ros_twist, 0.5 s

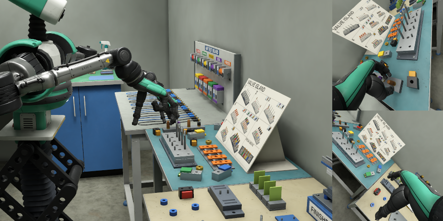R 407 -304 253, 1 -1 -100, 94 35 1, 96, tips 15 -12 123, 23 106 124, 6 106 125, -10 40 66, -21 39 60. L 500 361 54, 0 0 -100, -77 64 0, 26, tips 15 -26 124, 24 -67 125, 6 -67 125, -9 -40 66, -21 -39 59. Base. Camera 361 -1492 582, 7 97 -25, 100 -8 -2

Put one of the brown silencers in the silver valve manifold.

right_twist: {linear: {x: 0.000, y: 0.000, z: 0.000}, angular: {x: 0.00, y: 0.00, z: 0.00}}
right_gripper: {position: 0.096}
right_thumb: {thumb_x: 0.000, thumb_y: 0.000, thumb_z: 0.000}
right_index: {index_x: 0.000, index_y: 0.000, index_z: 0.000}
right_middle: {middle_x: 0.000, middle_y: 0.000, middle_z: 0.000}
right_ring: {ring_x: 0.000, ring_y: 0.000, ring_z: 0.000}
right_little: {little_x: 0.000, little_y: 0.000, little_z: 0.000}
left_twist: {linear: {x: 0.001, y: 0.000, z: -0.019}, angular: {x: 0.00, y: 0.00, z: 0.00}}
left_gripper: {position: 0.021}
left_thumb: {thumb_x: 0.000, thumb_y: -0.008, thumb_z: 0.000}
left_index: {index_x: 0.000, index_y: 0.008, index_z: 0.000}
left_middle: {middle_x: 0.000, middle_y: 0.008, middle_z: 0.000}
left_ring: {ring_x: 0.000, ring_y: 0.000, ring_z: 0.000}
left_little: {little_x: 0.000, little_y: 0.000, little_z: 0.000}
cmd_vel: {linear: {x: 0.000, y: 0.000}, angular: {z: 0.000}}
